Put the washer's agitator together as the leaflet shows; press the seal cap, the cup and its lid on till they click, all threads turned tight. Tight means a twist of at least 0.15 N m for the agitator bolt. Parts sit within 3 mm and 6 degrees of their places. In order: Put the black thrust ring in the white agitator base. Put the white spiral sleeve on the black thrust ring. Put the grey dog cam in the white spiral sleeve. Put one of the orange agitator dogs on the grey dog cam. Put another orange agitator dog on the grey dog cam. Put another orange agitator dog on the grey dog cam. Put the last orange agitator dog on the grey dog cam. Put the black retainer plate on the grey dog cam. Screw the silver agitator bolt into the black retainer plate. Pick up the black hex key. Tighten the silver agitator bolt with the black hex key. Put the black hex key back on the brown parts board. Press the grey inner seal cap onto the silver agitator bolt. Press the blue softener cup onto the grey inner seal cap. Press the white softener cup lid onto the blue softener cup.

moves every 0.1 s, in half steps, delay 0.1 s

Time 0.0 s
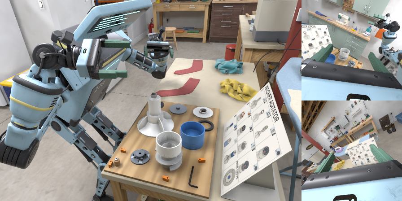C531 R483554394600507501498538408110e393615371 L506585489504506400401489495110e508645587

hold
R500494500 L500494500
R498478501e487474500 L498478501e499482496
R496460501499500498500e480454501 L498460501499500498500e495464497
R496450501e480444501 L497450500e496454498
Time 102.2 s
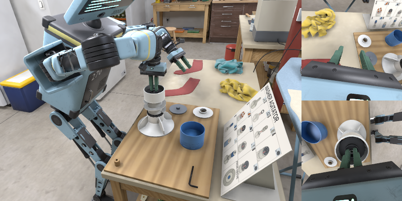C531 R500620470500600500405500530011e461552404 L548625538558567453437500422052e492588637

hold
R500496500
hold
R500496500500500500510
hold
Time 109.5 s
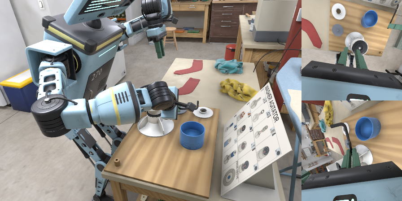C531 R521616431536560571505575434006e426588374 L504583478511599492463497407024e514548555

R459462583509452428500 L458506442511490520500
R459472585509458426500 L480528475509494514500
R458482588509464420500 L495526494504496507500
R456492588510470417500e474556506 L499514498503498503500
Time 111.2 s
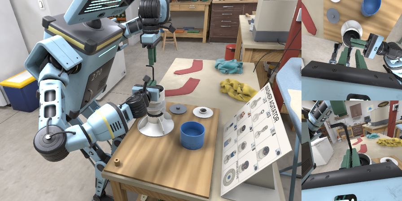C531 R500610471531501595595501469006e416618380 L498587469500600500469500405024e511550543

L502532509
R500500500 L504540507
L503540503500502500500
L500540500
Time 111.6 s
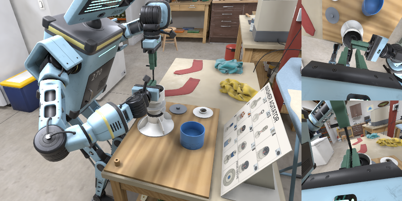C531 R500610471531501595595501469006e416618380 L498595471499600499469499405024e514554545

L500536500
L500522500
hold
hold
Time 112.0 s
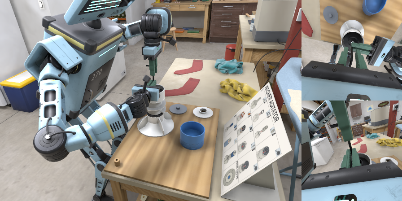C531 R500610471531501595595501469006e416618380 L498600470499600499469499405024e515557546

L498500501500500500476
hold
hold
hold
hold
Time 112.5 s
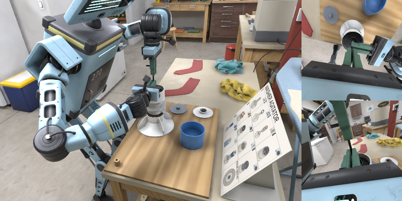C531 R500610471531501595595501469006e416618380 L498600471499600499469499405006e515557546

hold
R500500500500500500520
hold
hold
hold
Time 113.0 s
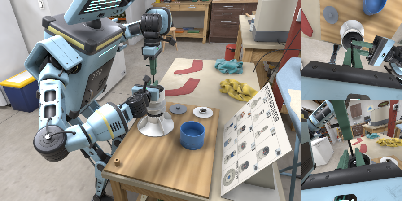C531 R500610471531501595595501469026e416618380 L498600471499600499469499405006e515557546

R496500488
R490500469
R488498460499498498500
R492492465496498498500
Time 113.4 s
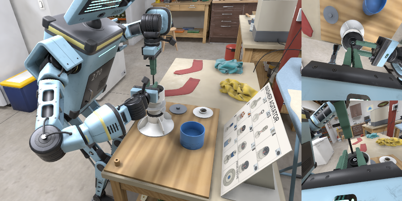C531 R498610465531501595595500469026e412616379 L498600471499600499469499405006e515557546

R501488473494496499500
R509482480490494500500
R524474475480488498500
R543466465467478498500
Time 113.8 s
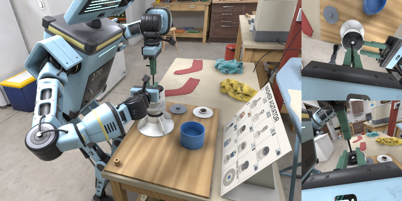C531 R500606459526509596597497475026e416611377 L498600471499600499469499405006e515557546

R553498457458470499500
R551560455452464498500e594470524
R536610462452462498500e585486531 L500506497
R514634476455460498500e569502534 L498514494
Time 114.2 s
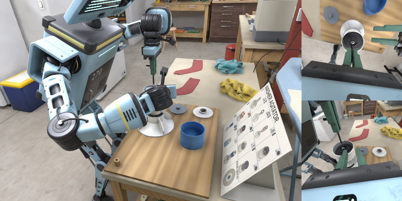C531 R511616450501541591600491503026e436605382 L498600470499600499469499405006e515557546

R498642488455460498500e558510536 L496516493500482500500
R494640492458460499500e552512538 L497506497500450500500
R492626494463466499500 L500500500500430500500
R493600495469472500500 L501500502500424500500
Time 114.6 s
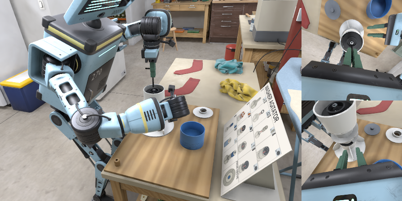C531 R510646448477567571594496533026e447608390 L498602470499600499500499400006e514556545

R493572501479480499500 L500498500500424500500
R492554512489490499500 L498498501498424501500
R488544520494496499500 L500500500500442500500
R489534524 L500500500500472500500
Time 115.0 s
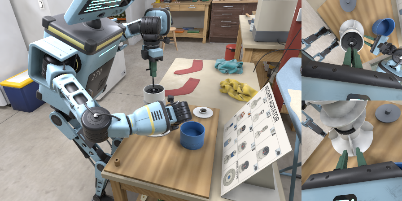C531 R508659450471574561590500543026e450611394 L498602470500600499551499414006e514554546

R491522518
R496508508
hold
R500500500
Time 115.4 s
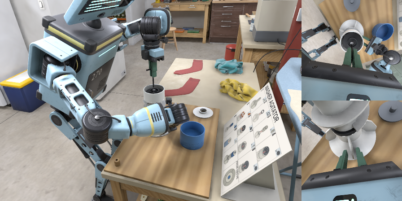C531 R506662453471574561590500543026e450613395 L498602470500600499554499416006e514553546

hold
R500500500499500498474
hold
R500500500500500500500
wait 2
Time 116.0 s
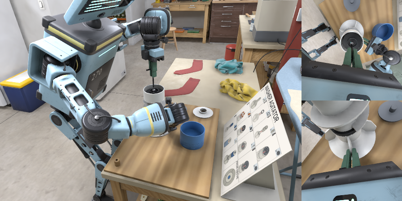C531 R507662453472574560590500543005e450613394 L498602470500600499554499416006e514554546

hold
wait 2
L499502498500524500500
L496506498502546499500
L495506497502546499500
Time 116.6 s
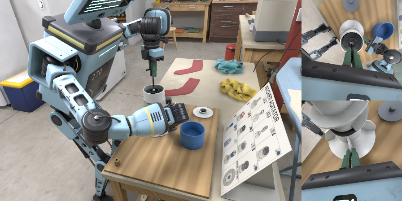C531 R507662453472574561591500542005e450613394 L497603470500600499543499410006e514555545

L497504497502540499500
L499504498502526499500
L500502500500512500500
L500500500
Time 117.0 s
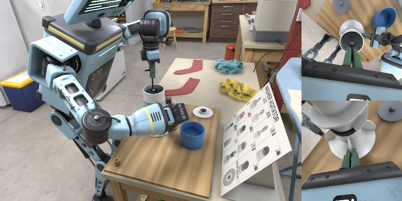C531 R507662453472574561591500542005e450613394 L497604469500600500519500402006e514556544

L500500500
L500502500
L500506500
L500510500
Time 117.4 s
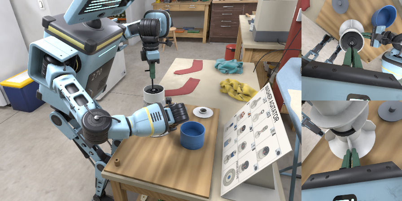C531 R507662453472574561591500542005e450613394 L497604469500600500518500402006e514556544

L500510500
L500506500
hold
hold
L500502500500548500500
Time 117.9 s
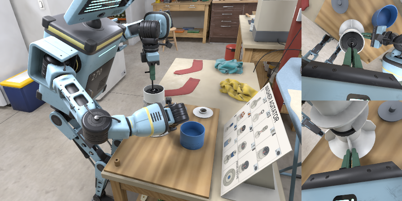C531 R507662453472574561591500542005e450613394 L497606469500600500518500402006e514557544

L501502502500594500500
L501502502502610499500
L501502502502612499500
L501502502500612500500
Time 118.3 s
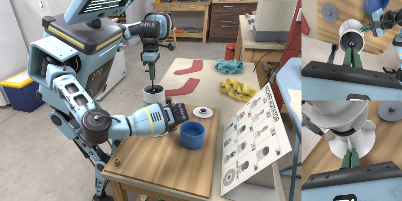C531 R507662453472574561591500542005e450613394 L497606469500600500452500412006e515561544

L501502502501610502500
L503502500500610500500
L502502499500612500500
L502502499500612500500e500506497
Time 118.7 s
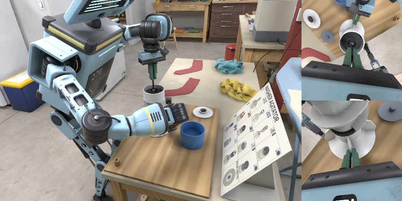C531 R507662453472574561591500542005e450613394 L497605470500600500403500478006e516564544

L502504499500612500500
L502504499500612500500
L500504500500612500500
L499504498500612500500
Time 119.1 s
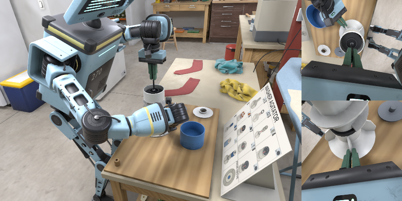C531 R507662453472574561591500542005e450613394 L498605469500600500419500559006e516566543

L500504497500610500500
L500504497501610502500
L499504498500612500500
L499504498500612500500
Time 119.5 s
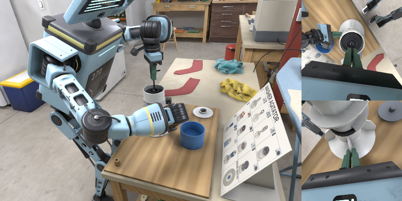C531 R507662453472574561591500542005e450613394 L498606469500600500491500600006e516569542

L499504498500612500500
L497504497501610502500e498488501
L497504497501608502500
L497504500500608500500
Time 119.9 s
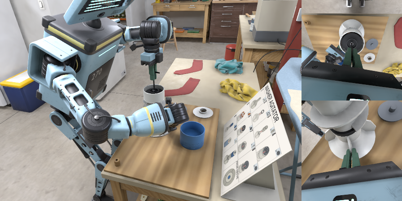C531 R507662453472574561591500542005e450613394 L497606469500600500569500573006e516568542

L497504500500606500500
L497504500501588502500
L497504500501564502500
L497504500498552501500
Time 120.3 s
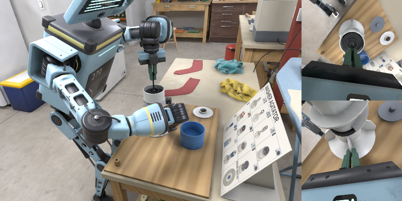C531 R507662453472574561591500542005e450613394 L497606469501600500600499510006e516569541

L497504500500550500500e501524494
L497500500501540502500e497550484
L498492501
L500488500500482500500e500482503
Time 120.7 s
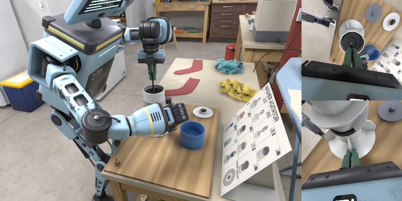C531 R507662453472574561591500542005e450613394 L497605469500600500597500478006e515576539

L502492499500434500500e500432516
L502496499500398500500e498428520
L503496500497386500500e498454517
L503500500497386500500
